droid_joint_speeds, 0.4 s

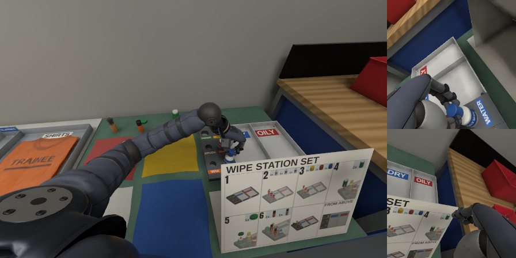R joints 110 78 -69 133 -89 95 -125, 390 -290 332, 0 0 -100, 100 0 0, 96, tips 15 -12 123, 21 106 124, 4 106 125, -13 107 122, -28 104 102. L joints 49 27 -47 111 55 -82 7, 499 32 109, 0 0 -100, -58 81 0, 13, tips 15 -32 124, 24 -60 126, 6 -60 125, -10 -43 56, -22 -42 51. Torso joints 670. Base. Head 24 44. Camera 125 33 566, 66 29 -69, 41 -91 0

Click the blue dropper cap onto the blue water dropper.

[0.00, 0.00, 0.00, 0.00, 0.00, 0.00, 0.00, 0.00, 0.000, 0.000, 0.000, 0.000, 0.000, 0.000, 0.000, 0.000, 0.000, 0.000, 0.000, 0.000, 0.000, 0.000, 0.000, -0.04, 0.01, -0.01, -0.01, -0.03, 0.04, -0.02, 1.00, 0.000, 0.000, 0.000, 0.000, 0.000, 0.000, 0.000, 0.000, 0.000, 0.000, 0.000, 0.000, 0.000, 0.000, 0.000, 0.000, 0.000, 0.000, 0.000, 0.00, 0.00]
